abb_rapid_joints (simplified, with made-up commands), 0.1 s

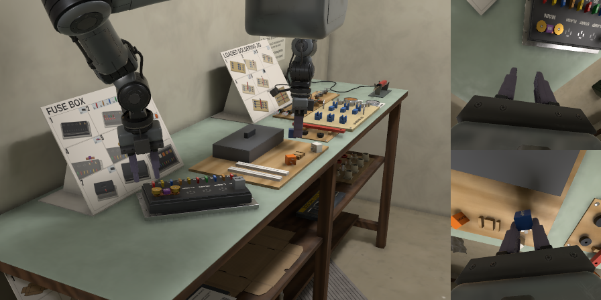R joints 47 96 -121 107 -17 -7 -104, 103 -524 61, 0 9 -100, 25 -96 -9, 27. L joints 80 57 -122 126 -46 -21 -89, 290 208 153, 0 -21 -98, -84 -53 11, 36. Torso joints 631. Base. Camera -314 1338 649, 32 -89 -33, -94 -34 1
T_ROB_R: MoveAbsJ [47.4,95.7,-121.3,106.7,-16.7,-7.2,-103.9], v10, fine, tool0;
T_ROB_R: g_MoveTo 27.3;
T_ROB_L: MoveAbsJ [79.7,57.0,-122.0,126.3,-46.4,-21.5,-89.3], v10, fine, tool0;
T_ROB_L: g_MoveTo 36.0;
Set_torso [630.9];
Set_base [0.0,0.0,0.0];

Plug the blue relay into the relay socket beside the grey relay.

T_ROB_R: MoveAbsJ [47.3,95.1,-118.1,112.8,-19.7,-8.4,-108.6], v400, fine, tool0;
T_ROB_R: g_MoveTo 23.0;
T_ROB_L: MoveAbsJ [76.9,58.6,-121.6,126.8,-38.7,-19.5,-100.7], v200, fine, tool0;
Set_base [0.0,0.2,0.0];
